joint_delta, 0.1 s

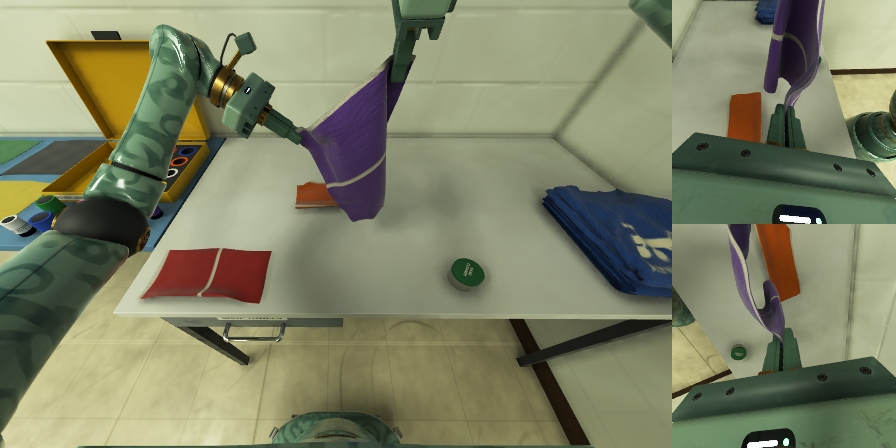R joints 124 19 -78 77 136 -131 16, 576 -95 1198, 36 -3 -93, 93 0 36, 2. L joints 79 18 -29 68 133 -120 -23, 603 79 1080, -6 -81 -58, -97 19 -17, 2. Torso joints 268. Base. Head 0 49. Camera 174 0 1300, 66 0 -75, 0 -100 0

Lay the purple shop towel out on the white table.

R471534527537467527481498 L511517487546464504526499 E500500
